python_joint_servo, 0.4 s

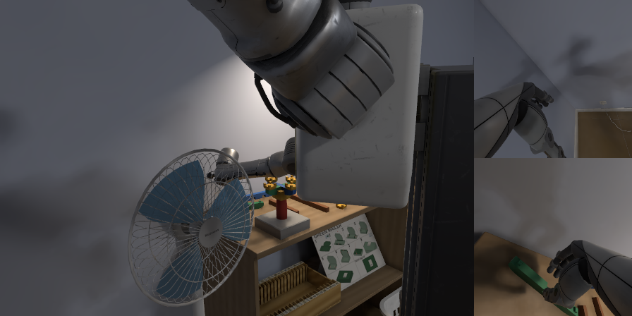R joints 20 38 -7 54 2 -63 58, 569 -707 60, -18 -11 -98, 51 -86 0, 29, tips 15 28 134, 26 73 136, 6 73 136, -11 43 71. L joints -49 136 71 116 92 -63 63, 599 269 630, 0 0 -100, -100 0 0, 104, tips 9 10 133, 25 -112 135, 6 -113 135, -11 -113 131. Torso joints 888. Base. Camera 8 659 629, 35 -90 -26, -94 -35 -5
right.servo_j([0.348, 0.671, -0.131, 0.937, 0.033, -1.092, 1.013])
right.gripper.move(0.029)
right.move_thumb(0.015, 0.028, 0.134)
right.move_index(0.026, 0.073, 0.136)
right.move_middle(0.006, 0.073, 0.136)
right.move_ring(-0.011, 0.043, 0.071)
left.servo_j([-0.858, 2.379, 1.231, 2.022, 1.604, -1.098, 1.102])
left.gripper.move(0.104)
left.move_thumb(0.009, 0.010, 0.133)
left.move_index(0.025, -0.112, 0.135)
left.move_middle(0.006, -0.113, 0.135)
left.move_ring(-0.011, -0.113, 0.131)
torso.move(0.888)
base.move(0.000, 0.000, 0.000)

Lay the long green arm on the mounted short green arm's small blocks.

right.servo_j([0.368, 0.652, -0.154, 0.853, 0.023, -1.019, 1.020])
